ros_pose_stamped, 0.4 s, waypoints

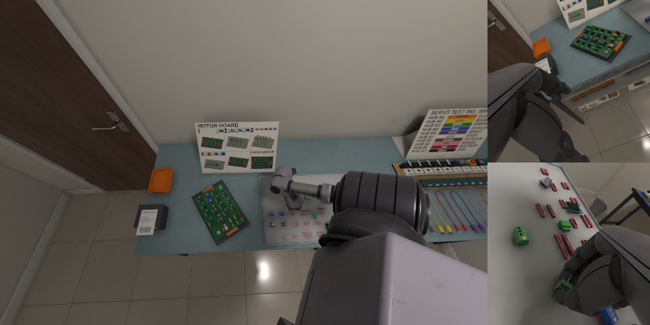R 84 -422 25, 0 0 -100, -92 39 0, 9, tips 15 36 124, 22 60 125, 5 59 125, -11 40 62, -27 38 56. L 346 280 370, -23 8 -97, -55 81 20, 96, tips 15 12 123, 26 -105 124, 5 -106 125, -16 -106 122, -40 -102 103. Base. Head -64 60. Camera 189 -60 936, 22 -45 -87, -90 -44 0
right_pose: {position: {x: 0.0843, y: -0.4218, z: 0.0255}, orientation: {x: -0.553, y: 0.833, z: -0.002, w: 0.001}}
right_gripper: {position: 0.0085}
right_thumb: {thumb_x: 0.0150, thumb_y: 0.0358, thumb_z: 0.1243}
right_index: {index_x: 0.0216, index_y: 0.0599, index_z: 0.1254}
right_middle: {middle_x: 0.0050, middle_y: 0.0587, middle_z: 0.1255}
right_ring: {ring_x: -0.0114, ring_y: 0.0400, ring_z: 0.0624}
right_little: {little_x: -0.0271, little_y: 0.0376, little_z: 0.0564}
left_pose: {position: {x: 0.3461, y: 0.2796, z: 0.3697}, orientation: {x: 0.297, y: -0.947, z: -0.073, w: 0.100}}
left_gripper: {position: 0.0960}
left_thumb: {thumb_x: 0.0151, thumb_y: 0.0120, thumb_z: 0.1231}
left_index: {index_x: 0.0259, index_y: -0.1055, index_z: 0.1244}
left_middle: {middle_x: 0.0050, middle_y: -0.1062, middle_z: 0.1253}
left_ring: {ring_x: -0.0161, ring_y: -0.1063, ring_z: 0.1217}
left_little: {little_x: -0.0397, little_y: -0.1020, little_z: 0.1032}
base: {forward: 0.0000, left: 0.0000, turn_left: 0.000}
head: {pan: -1.118, tilt: 1.049}

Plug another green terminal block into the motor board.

right_pose: {position: {x: 0.0844, y: -0.4215, z: 0.0511}, orientation: {x: -0.553, y: 0.833, z: -0.002, w: 0.001}}
right_gripper: {position: 0.0000}
right_thumb: {thumb_x: 0.0178, thumb_y: 0.0570, thumb_z: 0.1160}
right_index: {index_x: 0.0206, index_y: 0.0491, index_z: 0.1217}
right_middle: {middle_x: 0.0050, middle_y: 0.0479, middle_z: 0.1207}
right_ring: {ring_x: -0.0114, ring_y: 0.0406, ring_z: 0.0584}
right_little: {little_x: -0.0271, little_y: 0.0381, little_z: 0.0537}
left_pose: {position: {x: 0.3461, y: 0.2796, z: 0.3698}, orientation: {x: 0.297, y: -0.947, z: -0.073, w: 0.100}}
left_thumb: {thumb_x: 0.0150, thumb_y: 0.0120, thumb_z: 0.1231}
base: {forward: 0.0001, left: 0.0000, turn_left: 0.000}
